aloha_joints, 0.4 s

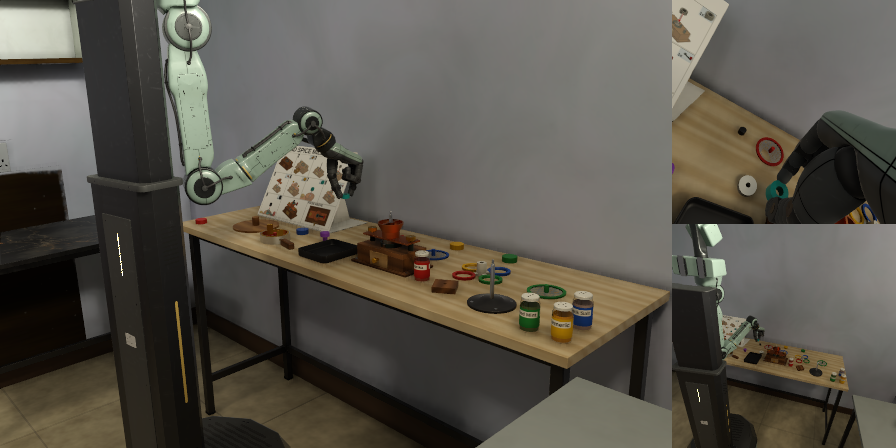R joints 32 -5 128 9 -86 -11, 475 -183 1013, 4 0 -100, 95 -32 3, 10, tips 20 37 149, 21 76 150, 8 55 76, -13 51 67. Torso joints 775. Base. Camera -937 -1375 1391, 73 64 -25, 65 -76 -3
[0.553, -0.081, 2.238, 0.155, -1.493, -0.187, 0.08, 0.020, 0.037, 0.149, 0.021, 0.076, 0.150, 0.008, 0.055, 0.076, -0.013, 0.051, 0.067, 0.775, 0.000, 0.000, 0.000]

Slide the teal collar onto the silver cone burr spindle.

[0.797, 0.068, 2.125, 0.296, -1.572, -0.383, 0.00, 0.020, 0.046, 0.146, 0.022, 0.068, 0.148, 0.008, 0.054, 0.076, -0.013, 0.051, 0.068, 0.775, 0.000, 0.000, 0.000]
